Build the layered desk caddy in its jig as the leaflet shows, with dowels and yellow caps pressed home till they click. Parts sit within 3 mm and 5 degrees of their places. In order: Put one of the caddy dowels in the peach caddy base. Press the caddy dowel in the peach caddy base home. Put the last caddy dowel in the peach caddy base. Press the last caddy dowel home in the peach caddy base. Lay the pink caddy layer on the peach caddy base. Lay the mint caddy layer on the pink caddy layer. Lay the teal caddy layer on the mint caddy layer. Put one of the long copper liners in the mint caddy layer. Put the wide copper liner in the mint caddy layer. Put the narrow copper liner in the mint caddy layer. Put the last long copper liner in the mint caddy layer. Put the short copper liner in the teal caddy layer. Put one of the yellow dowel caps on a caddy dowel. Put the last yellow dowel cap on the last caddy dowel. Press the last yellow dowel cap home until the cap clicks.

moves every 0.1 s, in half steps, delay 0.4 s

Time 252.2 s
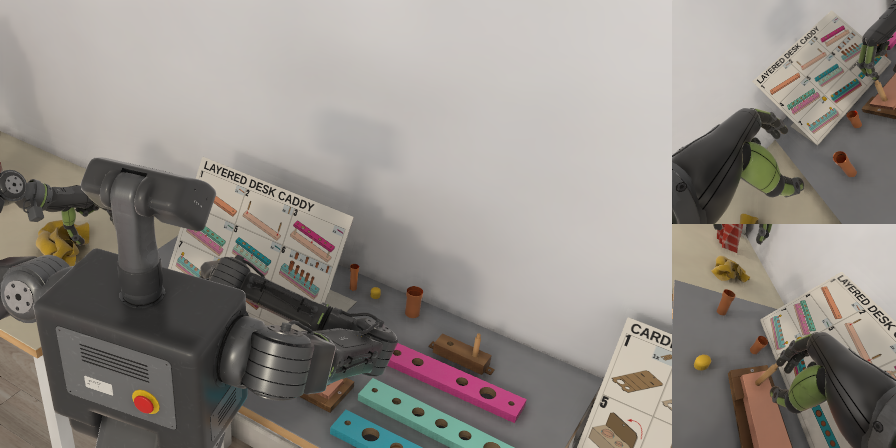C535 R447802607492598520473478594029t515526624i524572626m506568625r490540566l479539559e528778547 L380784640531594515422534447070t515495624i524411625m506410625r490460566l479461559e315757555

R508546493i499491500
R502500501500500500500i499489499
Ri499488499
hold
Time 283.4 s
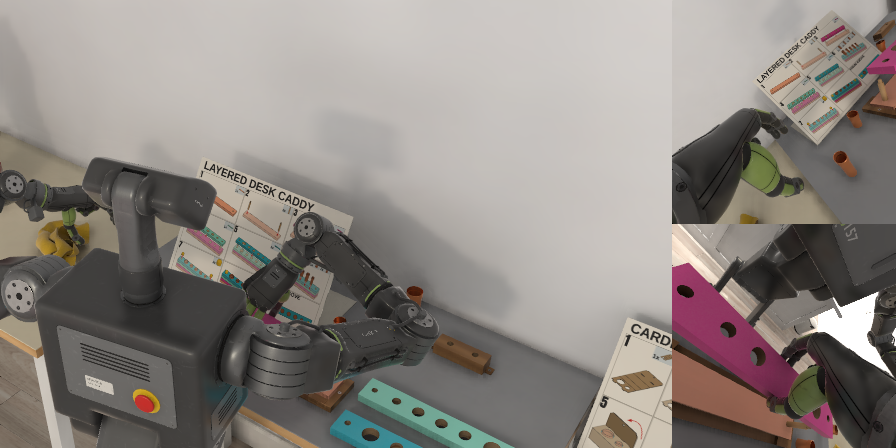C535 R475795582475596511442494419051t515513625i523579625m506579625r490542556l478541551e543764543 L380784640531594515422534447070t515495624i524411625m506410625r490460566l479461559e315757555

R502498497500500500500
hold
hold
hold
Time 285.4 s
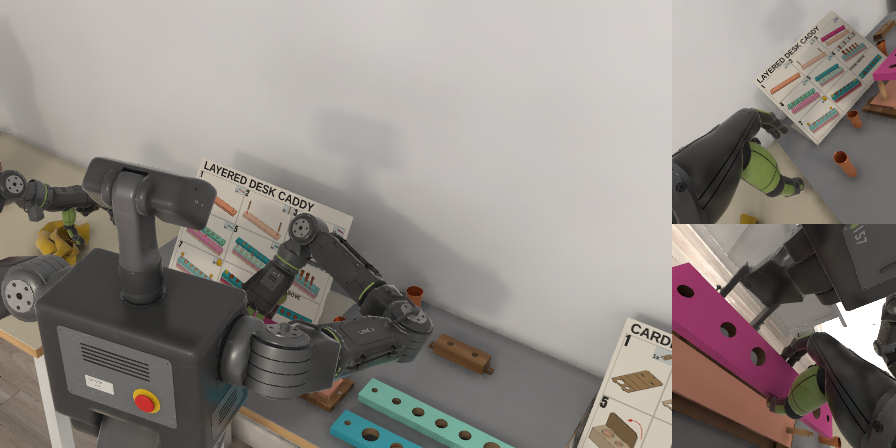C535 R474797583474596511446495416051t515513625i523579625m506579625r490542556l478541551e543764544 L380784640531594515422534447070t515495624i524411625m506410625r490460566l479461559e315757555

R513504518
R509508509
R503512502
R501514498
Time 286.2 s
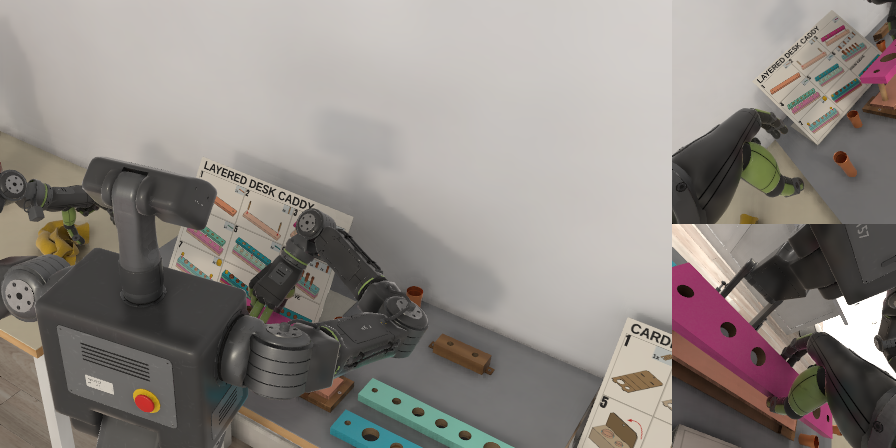C535 R478800590474596512446496416051t515513625i523579625m506579625r490542556l478541551e540764546 L380784641531594515422534447070t515495624i524411625m506410625r490460566l479461559e315757555

R500510496
hold
hold
R501498498
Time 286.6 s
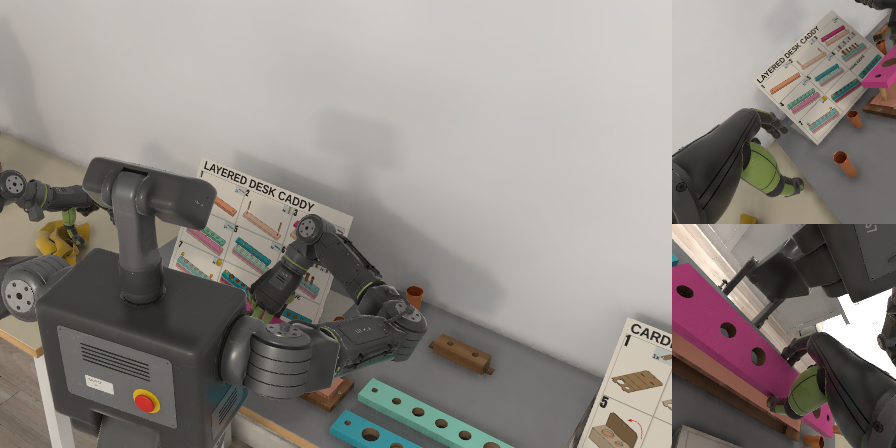C535 R478804590474596512446496416051t514513624i523579625m506579625r490543556l478541551e540766545 L380784640531594515422534447070t515495624i524411625m506410625r490460566l479461559e315757555

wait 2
R501502498
R501506498
R502508497
R502508497
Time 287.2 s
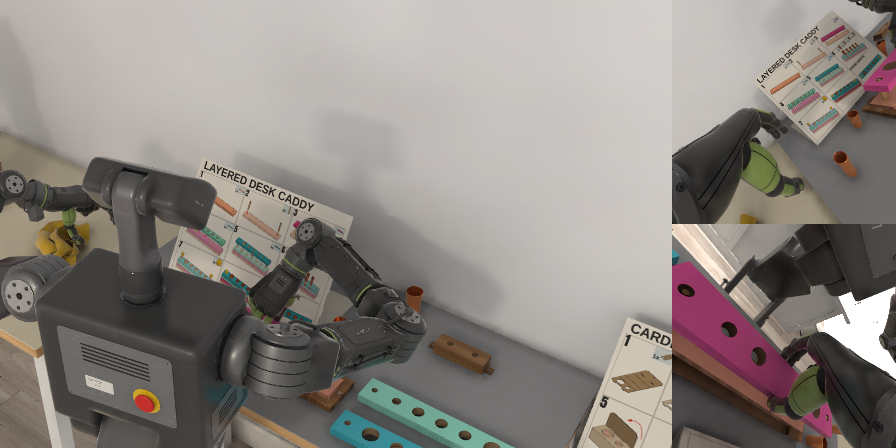C535 R478805590474596512445496416051t514513624i523579625m506580625r490543556l478541551e540766545 L380784640531594515422534447070t515495624i524411625m506410625r490460566l479461559e315757555

R501508498
R501508498
R501508498
R502508497e499498502
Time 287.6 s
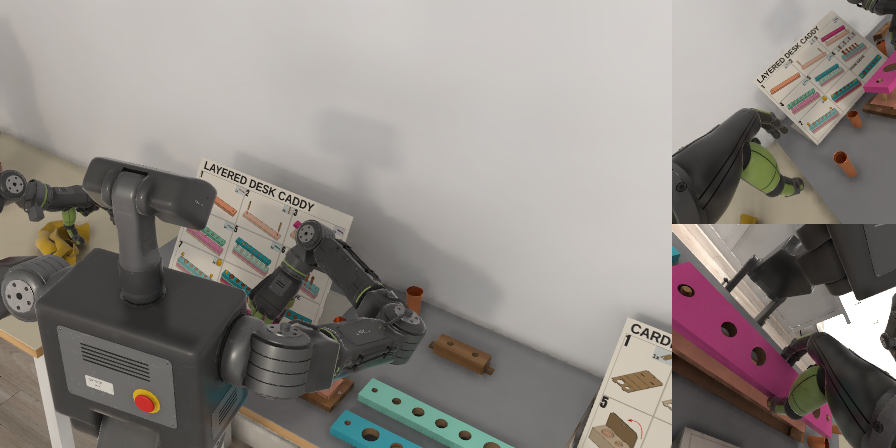C535 R478807590474596512445496416051t514513624i523579625m506580625r490543556l478541551e540767544 L380784641531594515422534447070t515495624i524411625m506410625r490460566l479461559e315757555

R500508496e499498502
R501508498e499500502
R501508498
R501506498
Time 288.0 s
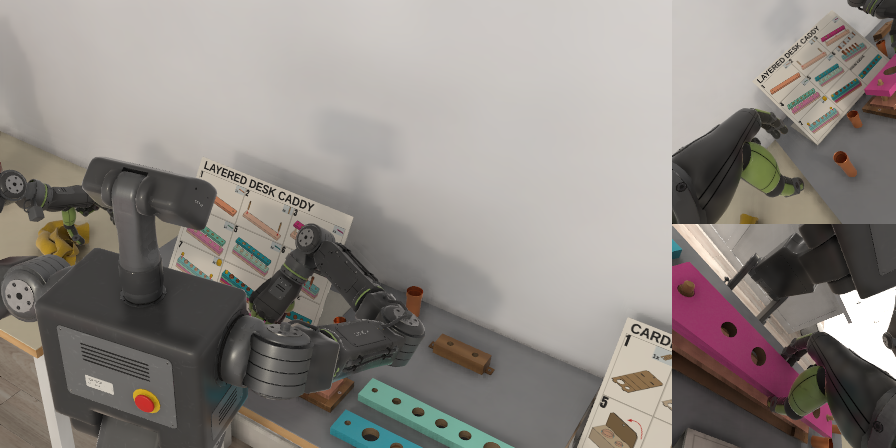C535 R478809590474596512445496416051t514513624i523579625m506580625r490543556l478541551e540768544 L380784641531594515422534447070t515495624i524411625m506410625r490460566l479461559e315757555

R500508496
R502508497
R501508498
R501508498
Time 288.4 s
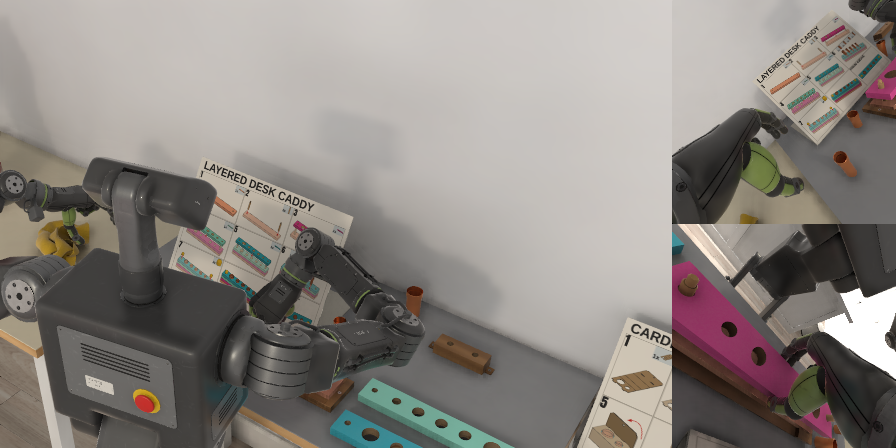C535 R478812590474596512445496416051t514513624i523579625m506580625r490543556l478541551e539768544 L380784641531594515422534447070t515495624i524411625m506410625r490460566l479461559e315757555

R501508498
R502508497
R502508497
R501508498
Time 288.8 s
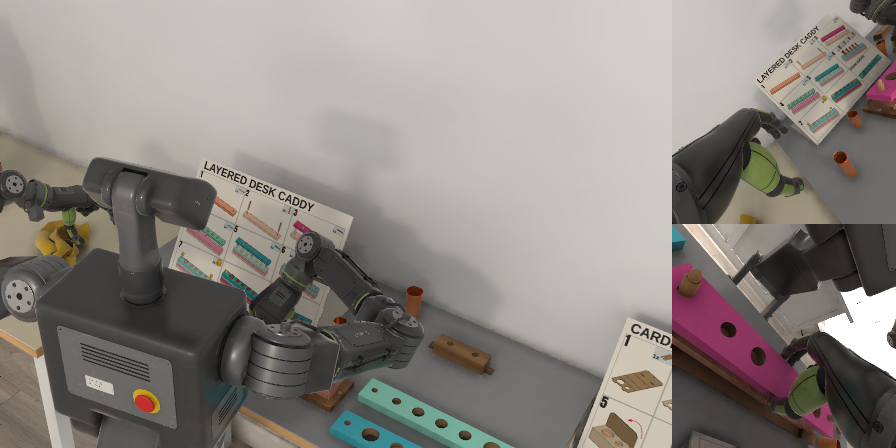C535 R478814590474596512445496416051t514513624i523579625m506580625r490543556l478541551e539769544 L380784641531594515422534447070t515495624i524411625m506410625r490460566l479461559e315757555

R499508497
R499508497
hold
hold
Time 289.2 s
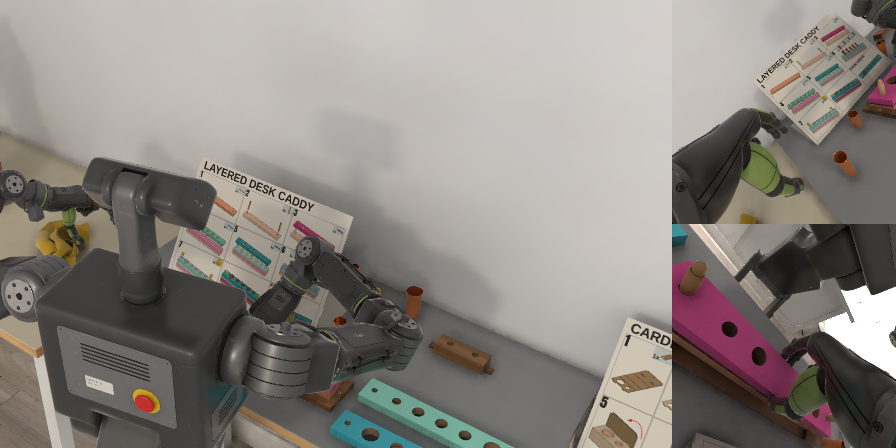C535 R478817590474596512445496416051t515513624i523579625m506580625r490543556l478541551e539770544 L380784640531594515422534447070t515495624i524411625m506410625r490460566l479461559e315757555

Rt502523496i499488499m500490498
R501498498t501508500i500496500m500496500
Rt500499500i500501500m500501500
R501496498t500497500i500503500m500503500
R500496500500502500500t500496500i500505500m500505500
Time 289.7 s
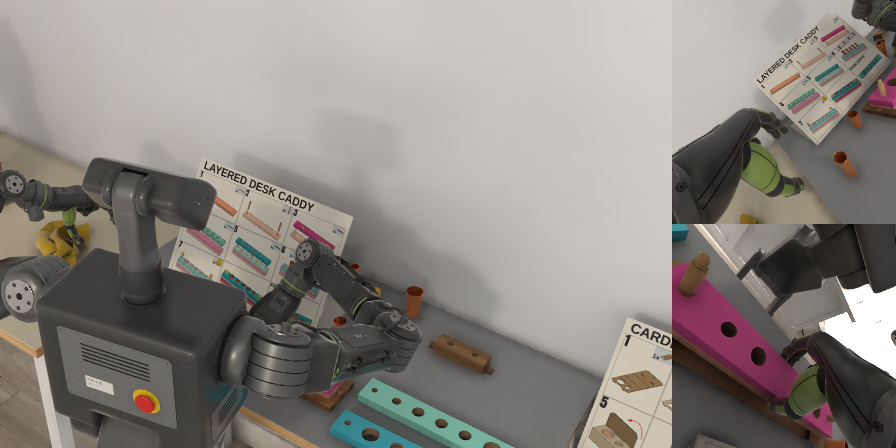C535 R478818590474596512446496416053t515512624i524580626m506580626r490543556l478541551e538771544 L380784640531594515422534447070t515495624i524411625m506410625r490460566l479461559e315757555

R501494498t500484499i500517499m500517499r500499502l500500503
R501482498500500500500t500484500i500515500m500515500r500498506l500499503
R502464497t500489500r500499504l501498506
R502444497t500497500l501499504
R507428495r500500502l500500503
R527422485l500500502
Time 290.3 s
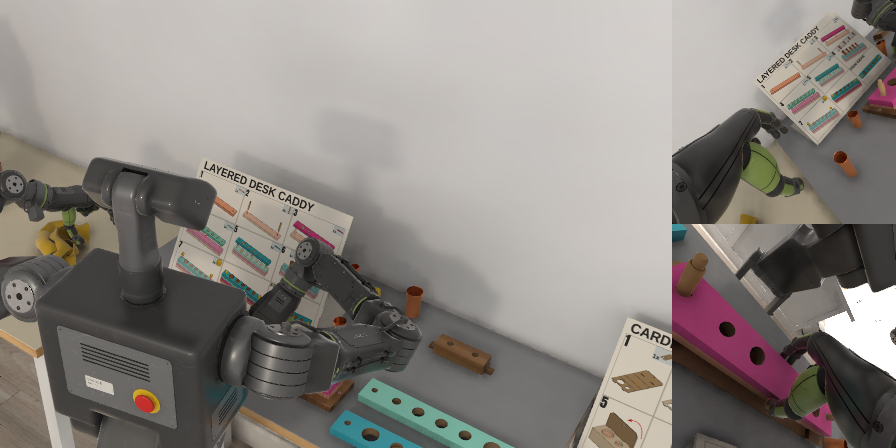C535 R478816590475596512445496417082t515498624i524596625m506595625r490541559l478541553e539770544 L380784641531594515422534447070t515495624i524411625m506410625r490460566l479461559e315757555

R550422473498500499500r500500502e537462484
R572442460497500498500r500500502e549464465
R587466454497500496500r500500502l501500501
R596484450r500500502
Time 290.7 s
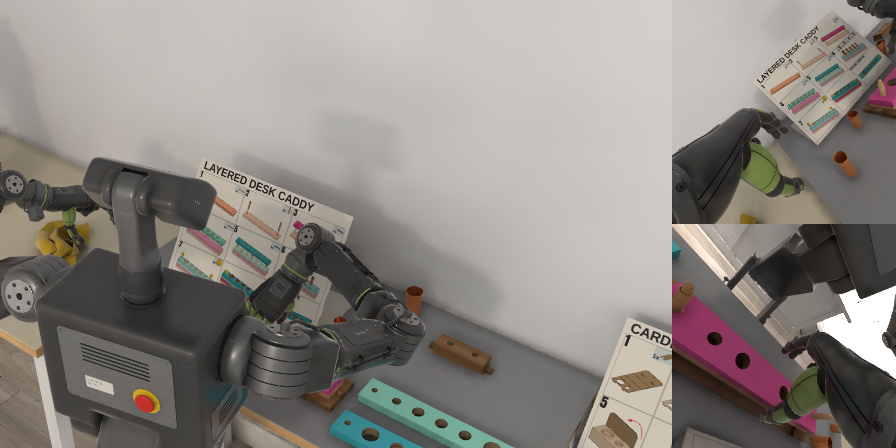C535 R479804589474596512445496416088t515495624i524598626m506598626r490541562l478540557e542765544 L380784641531594515422534447070t515495624i524411625m506410625r490460566l479461559e315757555

R597494449497498498500e551470437
R596498450495498497500r500499501e547464437
R596498450r500499501e539466437
R596500450497500498500e534466439
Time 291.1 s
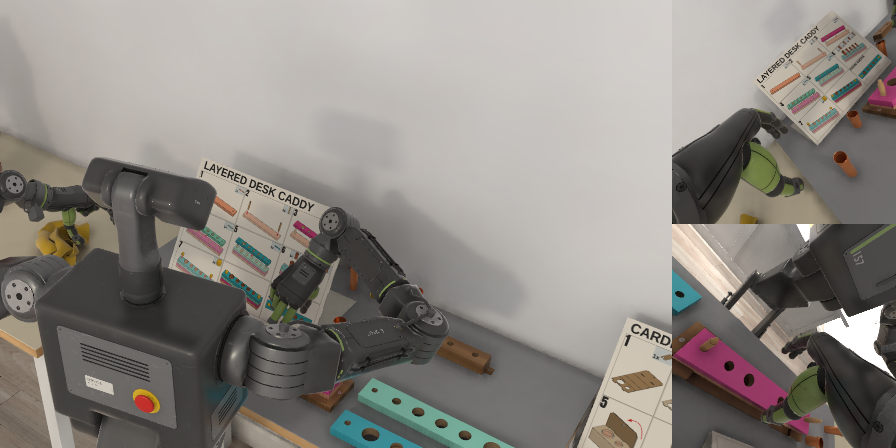C535 R495793581476597511445496417088t515495624i524598626m506598626r490541564l479540559e553759533 L380784640532594515422534447070t515495624i524411625m506410625r490460566l479461559e315757555

R596500450496500495500
R596498450e523474442
R597498449497500496500e520468443
R597498449497500496500
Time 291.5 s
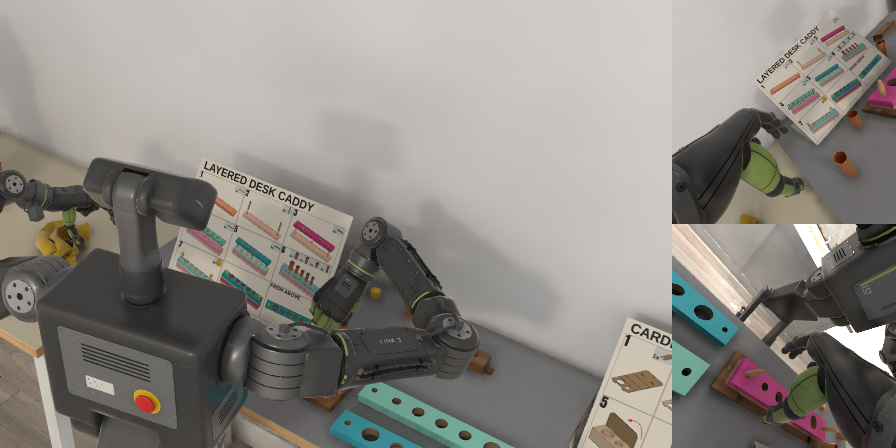C535 R519793569478597508445495416088t515495624i524598626m506598626r490540566l479540559e563751518 L380784640531594515422534447070t515495624i524411625m506410625r490460566l479461559e315757555

R594500449497500496500
R595506452496500495500e508478461
R592512453e507468467
R586528456497498496500e504482477
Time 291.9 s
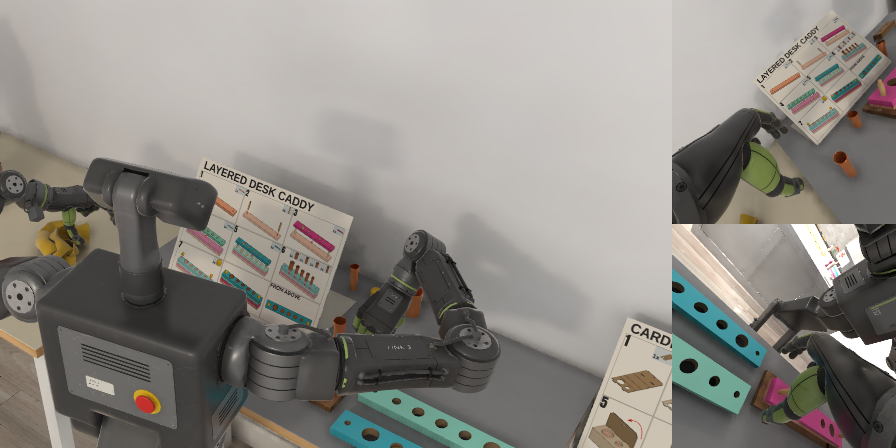C535 R538793559480598507445494417088t515495624i524598626m506598626r490540566l479540559e567746505 L380784640531594515422534447070t515495624i524411625m506410625r490460566l479461559e315757555

R574548461497498496500e501500489
R550560473
R527560485
R510548494
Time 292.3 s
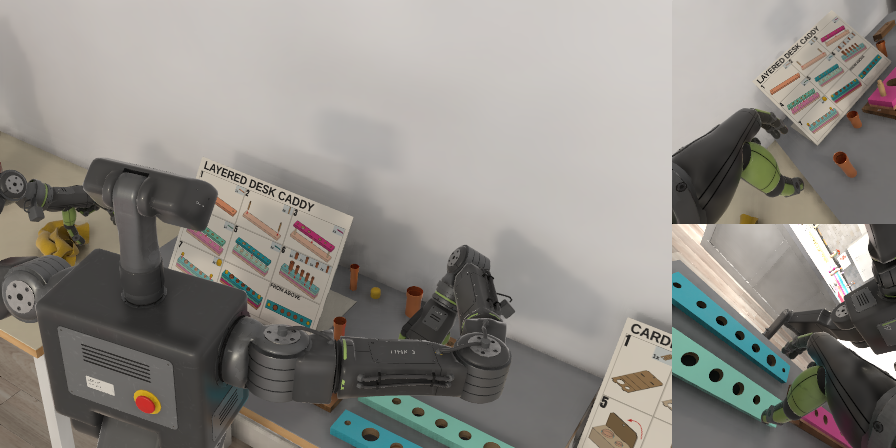C535 R561797548482598504445494416088t515495624i524598626m506598626r490540566l479540559e569741497 L380784640531594515422534447070t515495624i524411625m506410625r490460566l479461559e315757555

R502534497
R499516497
hold
R498498499
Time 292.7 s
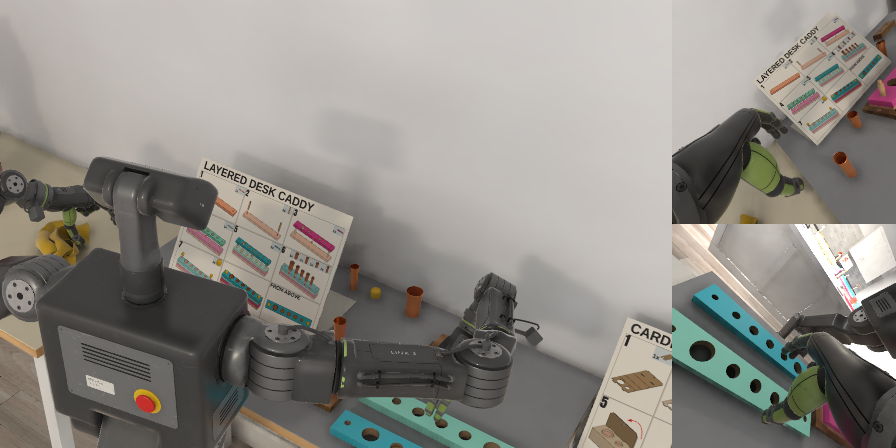C535 R569808544483598503446493416088t515495624i524598626m506598626r490540566l479540559e568744498 L381784640531594515422534447070t515495624i524411625m506410625r490460566l479461559e315757555

hold
hold
hold
R498498499
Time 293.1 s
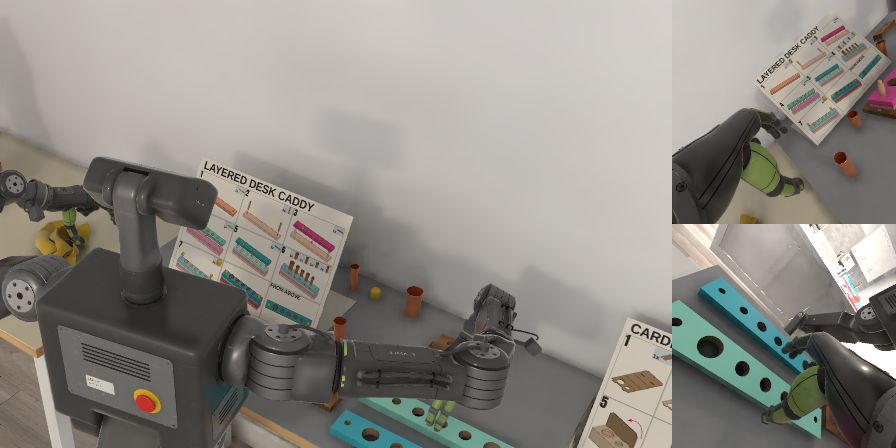C535 R569812544483599503446494416088t515495624i524598626m506598626r490540566l479540559e568745498 L380784640531594515422534447070t515495624i524411625m506410625r490460566l479461559e315757555

hold
R498498499
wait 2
R500508500t500505500i500496500m500496500
R500518500500502500500
R500528500t500505500i500496500m500495500
R500532500t500505500i500496500m500495500
R500534500t500505500i500496500m500495500
R501532498t500505500i500496500m500495500
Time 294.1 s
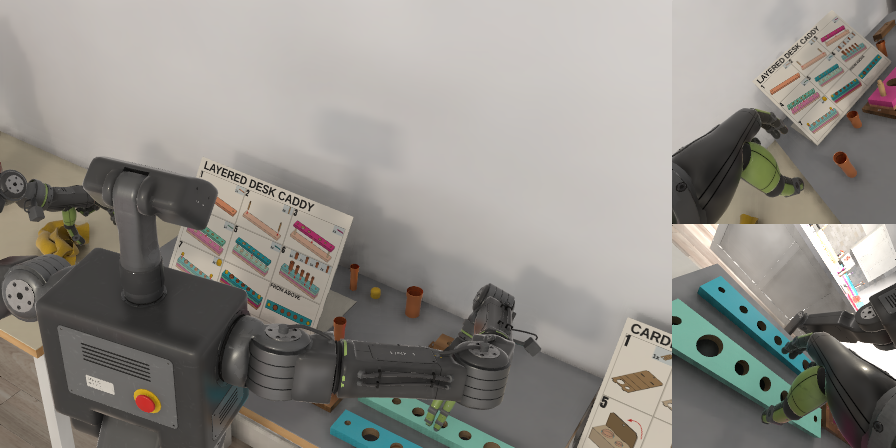C535 R568814544483599503445494417081t515499624i523594626m506595626r490540566l479540559e568746499 L380784640531594515422534447070t515495624i524411625m506410625r490460566l479461559e315757555

R499526497t500505500i500496500m500495500
R499518497500500500500t500505500i500496500m500495500
R499508497t500504500i500496500m500495500
Rt500504500i500496500m500495500
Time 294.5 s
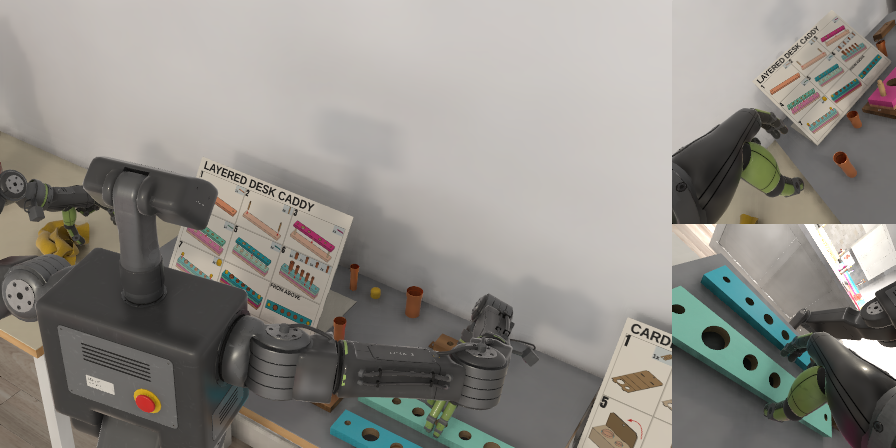C535 R569821545483599503445493417070t515505624i523590626m506589626r490540566l479540559e567749501 L380784640531594515422534447070t515495624i524411625m506410625r490460566l479461559e315757555

Rt500504500i500496500m500495500
Rt500504500i500496500m500498500
Rt500504500i500495500m500501500
Rt500499500i500495500
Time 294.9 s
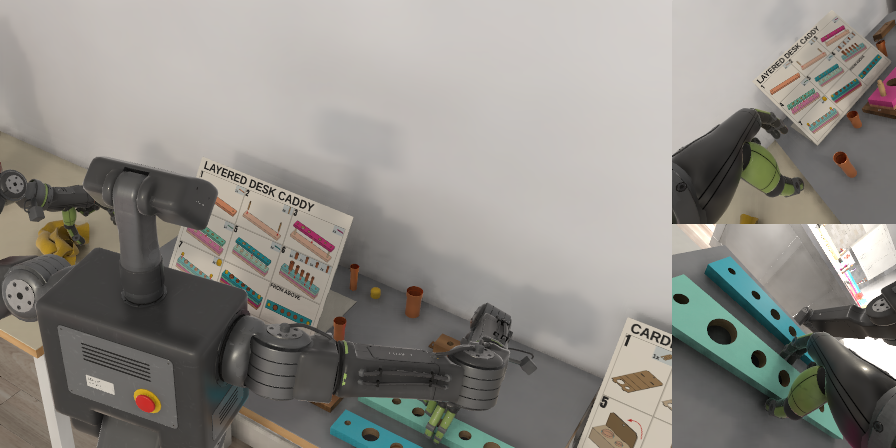C535 R568824545483599503445493417060t515509624i523585626m506584626r490540566l479540559e567750501 L380784640531594515422534447070t515495624i524411625m506410625r490460566l479461559e315757555

Rt500504500i500498500m500496499
Rt501516498i500493499m500491498r500501498l500500498
Rt502528495i499489498m500486497r500500497
Rt502530494i499487498m500486497r500500497l501500497
Rt502530494i499485498m500484497r500500497
Rr500500497l501501498
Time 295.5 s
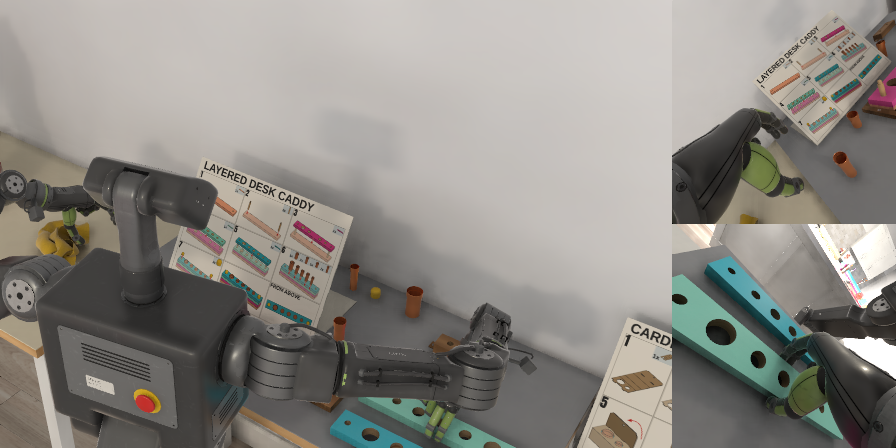C535 R568824545483599503445493417053t515512624i524580626m506581625r490540565l479540559e567750501 L380784640531594515422534447070t515495624i524411625m506410625r490460566l479461559e315757555

R501496498r500500497l500500498
R501486498t502531493r500500497l500500498
R500472500
R498456499t503531493r500501497l500501498
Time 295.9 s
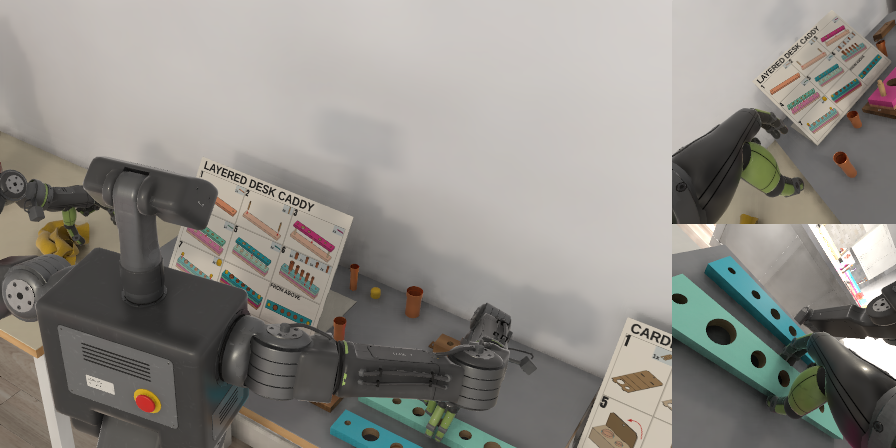C535 R568824545483599503445493417051t515513624i524580625m506580625r490540562l479540556e567750501 L380784640531594515422534447070t515495624i524411625m506410625r490460566l479461559e315757555

R497444498
R494430503e505472491
R487420511m499485496r500501499l500501499
R477418521500504500500
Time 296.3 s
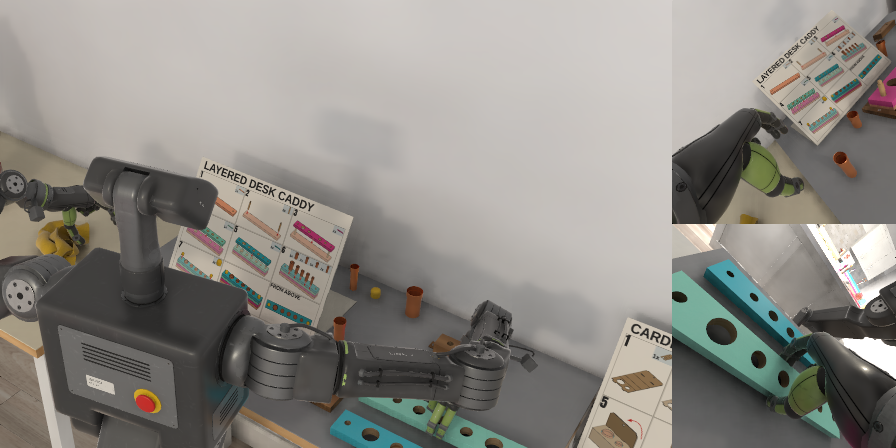C535 R569819545483599503445493417051t515514624i524580625m506580626r490540558l479540553e568748500 L381784640531594515422534447070t515495624i524411625m506410625r490460566l479461559e315757555

R469424526500512500500
R468446525500528500500r499501499l500500499
R471466523499542502500
R472478521499550502500
